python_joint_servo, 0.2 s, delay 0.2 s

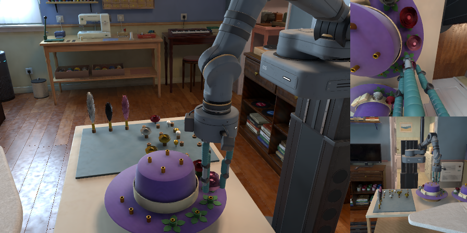R joints -91 75 54 101 -7 29 59, 429 260 885, 0 0 -100, -78 -63 0, 38. Torso joints 861. Camera 652 831 1336, -20 -89 -41, -98 22 0
arm.servo_j([-1.585, 1.315, 0.951, 1.755, -0.124, 0.500, 1.029])
arm.gripper.move(0.038)
torso.move(0.861)

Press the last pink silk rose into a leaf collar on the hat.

arm.servo_j([-1.584, 1.314, 0.979, 1.747, -0.117, 0.477, 1.034])
arm.gripper.move(0.030)
